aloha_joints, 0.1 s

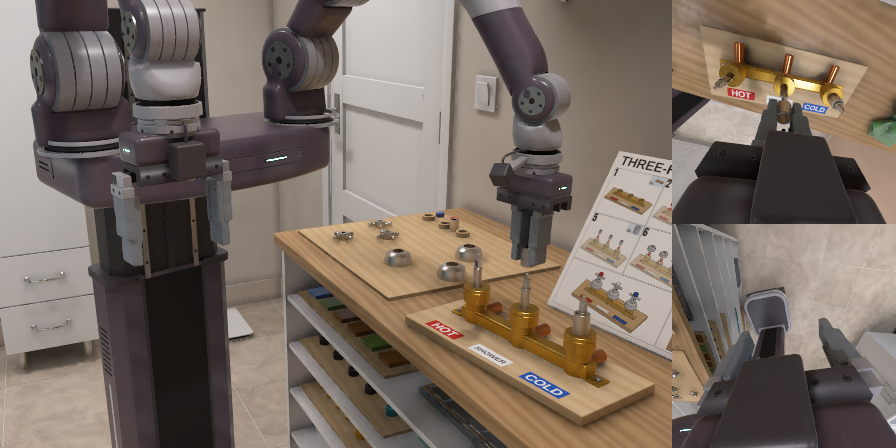R joints 3 2 34 113 0 31 -3, 358 -206 260, 0 0 -100, 0 -100 0, 94. L joints 13 34 31 82 0 33 70, 473 288 164, 0 0 -100, 99 -11 0, 21. Torso joints 856. Base. Camera 1013 -526 491, -74 61 -29, 64 77 -1
[0.235, 0.595, 0.540, 1.430, 0.000, 0.579, 1.225, 0.22, 0.060, 0.037, 0.585, 1.971, -0.001, 0.549, -0.059, 1.00, 0.856, 0.000, 0.000, 0.000]

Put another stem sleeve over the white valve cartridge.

[0.235, 0.610, 0.542, 1.420, 0.000, 0.573, 1.225, 0.00, 0.060, 0.038, 0.585, 1.970, -0.001, 0.549, -0.059, 1.00, 0.856, 0.000, 0.000, 0.000]
